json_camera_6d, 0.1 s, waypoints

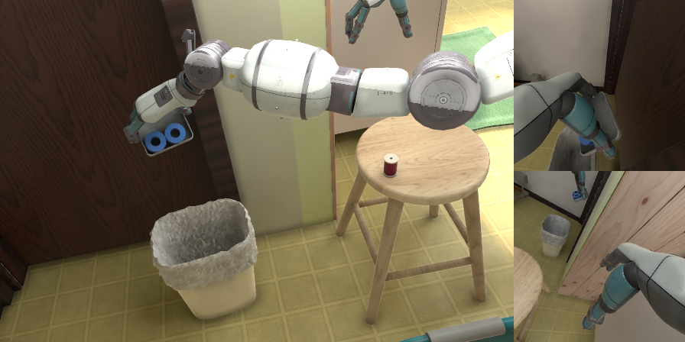R 326 -364 1215, 14 71 69, -99 4 16, 119, tips 21 -14 152, 30 130 154, 6 130 155. L -235 -122 1108, -13 29 95, 87 -42 25, 119, tips 21 12 152, 30 -127 154, 6 -126 154. Camera 1281, -14 -71 -69
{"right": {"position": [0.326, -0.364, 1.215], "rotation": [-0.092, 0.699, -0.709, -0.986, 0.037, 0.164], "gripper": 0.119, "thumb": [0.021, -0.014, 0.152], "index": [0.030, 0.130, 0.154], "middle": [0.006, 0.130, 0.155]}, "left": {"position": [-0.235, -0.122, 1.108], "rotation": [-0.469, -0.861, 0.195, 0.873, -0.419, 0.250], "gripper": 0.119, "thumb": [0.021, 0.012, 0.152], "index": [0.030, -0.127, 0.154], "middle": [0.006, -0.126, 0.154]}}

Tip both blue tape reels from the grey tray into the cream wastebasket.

{"right": {"position": [0.326, -0.364, 1.215], "rotation": [-0.092, 0.700, -0.708, -0.986, 0.034, 0.162], "gripper": 0.119, "thumb": [0.021, -0.014, 0.152], "index": [0.030, 0.130, 0.154], "middle": [0.006, 0.130, 0.155]}, "left": {"position": [-0.246, -0.124, 1.112], "rotation": [-0.465, -0.867, 0.177, 0.872, -0.414, 0.260], "gripper": 0.104, "thumb": [0.021, -0.012, 0.157], "index": [0.029, -0.113, 0.158], "middle": [0.006, -0.117, 0.155]}}
